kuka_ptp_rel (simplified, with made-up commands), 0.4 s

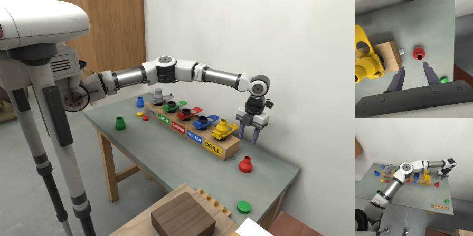R joints 22 100 100 56 76 88 -71, 668 -510 148, 0 0 -100, -11 -99 0, 47. Torso joints 641. Base. Camera -78 -742 640, 68 54 -49, 64 -77 3

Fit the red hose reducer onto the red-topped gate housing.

PTP_REL {A1 3.72, A2 -4.49, A3 2.15, A4 -4.48, A5 2.00, A6 -3.22, A7 0.78}
